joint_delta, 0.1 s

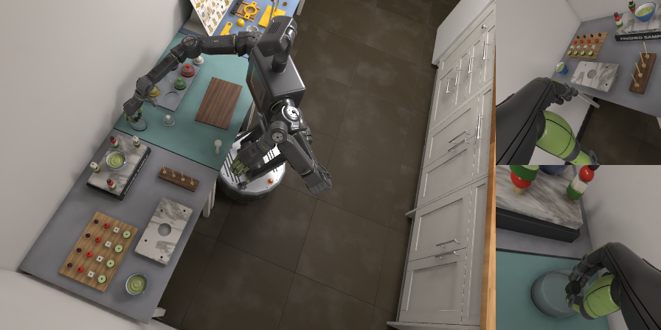R joints 76 25 -91 53 76 -40 13, 682 -160 55, 0 1 -100, 94 34 0, 14, tips 15 31 124, 24 60 125, 6 59 125, -10 40 64, -21 39 58. L joints 105 93 -53 133 -83 105 -131, 292 369 386, 0 -1 -100, -98 -19 0, 96, tips 15 12 123, 21 -106 124, 4 -106 125, -13 -107 122, -28 -104 102. Torso joints 429. Base. Camera 605 849 1593, -24 -35 -91, -94 32 12

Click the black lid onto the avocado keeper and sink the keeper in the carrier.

R514511497525482484538486t501515496i499493498m500492497r500500497l501500497 B500500500
